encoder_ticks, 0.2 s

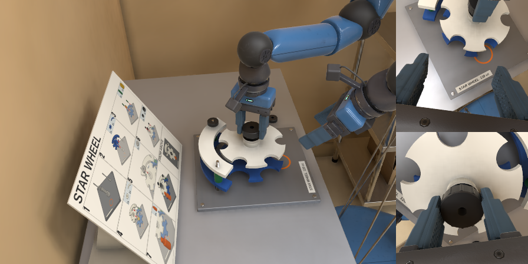R joints -28 25 77 0 -101 146, 525 21 982, 0 0 -100, 88 -47 0, 47. L joints 0 -21 135 22 -80 147, 409 133 1064, 52 -37 -77, -59 -81 -2, 80. Torso joints 829. Base. Camera 656 755 1611, 0 -76 -65, -100 5 -7
1729,2328,2921,2046,896,3708,47,2045,1815,3579,2294,1133,3716,80,829,0,0,2048

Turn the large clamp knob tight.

1730,2333,2913,2047,894,3942,59,2045,1815,3578,2294,1133,3716,80,829,0,0,2048
